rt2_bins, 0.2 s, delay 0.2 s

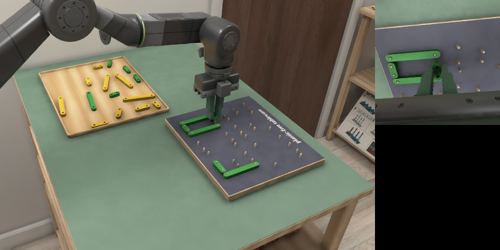R 659 -440 53, 0 0 -100, 78 -62 0, 13. Base. Camera -186 -702 654, 75 30 -59, 39 -92 3

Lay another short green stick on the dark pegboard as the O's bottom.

0 128 128 122 128 128 128 254 128 128 128
